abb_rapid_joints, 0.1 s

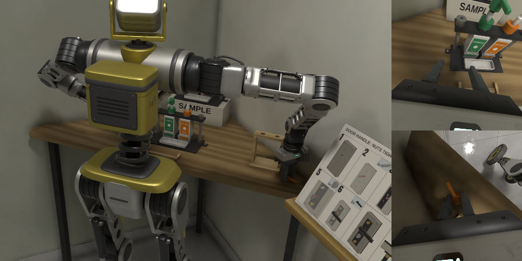R joints 81 80 -126 98 80 -46 -25, 310 -451 15, 0 0 -100, -74 67 0, 21. L joints 51 47 -111 131 -18 -78 -81, 355 120 89, 78 -15 -61, -19 -98 0, 60. Torso joints 475. Base. Camera -1036 -500 848, 85 26 -45, 31 -95 5
T_ROB_R: MoveAbsJ [80.6,80.4,-125.7,98.4,79.8,-45.7,-25.4], vmax, fine, tool0;
T_ROB_R: g_MoveTo 21.2;
T_ROB_L: MoveAbsJ [50.9,46.5,-110.6,130.5,-17.8,-78.0,-81.1], vmax, fine, tool0;
T_ROB_L: g_MoveTo 60.0;
Set_torso [475.1];
Set_base [0.0,0.0,0.0];

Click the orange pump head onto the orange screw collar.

T_ROB_R: MoveAbsJ [81.6,81.7,-125.1,99.7,79.6,-47.5,-25.6], vmax, fine, tool0;
T_ROB_R: g_MoveTo 0.0;
T_ROB_L: MoveAbsJ [50.9,46.6,-110.6,130.6,-17.9,-78.0,-81.1], vmax, fine, tool0;
Set_base [0.0,-0.1,0.0];
